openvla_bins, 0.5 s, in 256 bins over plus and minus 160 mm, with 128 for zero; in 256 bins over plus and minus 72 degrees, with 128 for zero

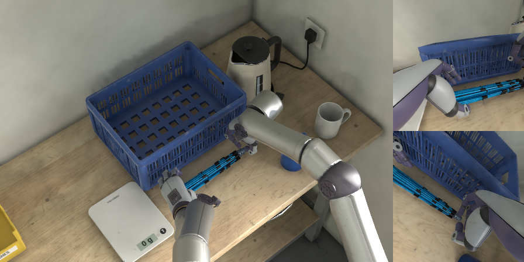R 145 58 1687, 21 75 63, -57 -43 70, 0, tips 17 36 113, 24 66 114, 6 36 98, -11 31 88. L -29 162 1648, 23 3 97, 66 73 -18, 67, tips 17 -10 137, 26 -94 138, 6 -92 138, -15 -92 134. Camera 1489, -2 -58 -81

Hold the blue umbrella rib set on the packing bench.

128 128 128 128 128 128 1 128 128 128 128 128 128 128 128 128 128 128 128 131 128 141 128 128 128 149 128 129 128 128 129 128 128 129 128 128 129 128
